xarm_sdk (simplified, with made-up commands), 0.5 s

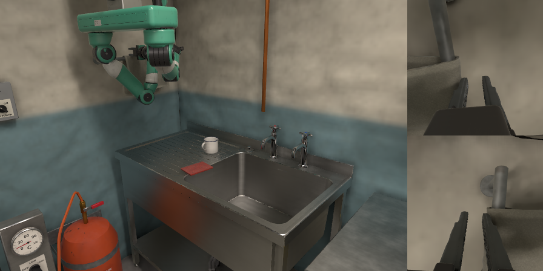R 509 313 1487, 45 89 -1, 0 -1 -100, 22. L 279 343 1488, 17 99 2, 0 -2 100, 22. Base. Camera -883 -1112 1552, 74 59 -32, 61 -79 -3
right.set_servo_cartesian([508.8, 313.4, 1487.2, -90.3, -0.1, -26.7])
right.set_gripper_position(234)
left.set_servo_cartesian([278.8, 342.5, 1488.2, 89.1, 0.0, 170.2])
left.set_gripper_position(233)
base.move(0.0, 0.0, 0.0)

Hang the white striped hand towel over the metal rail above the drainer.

right.set_servo_cartesian([508.8, 283.6, 1485.4, -86.5, 1.2, -26.6])
right.set_gripper_position(235)
left.set_servo_cartesian([271.8, 319.5, 1488.2, 89.2, 0.0, 170.2])
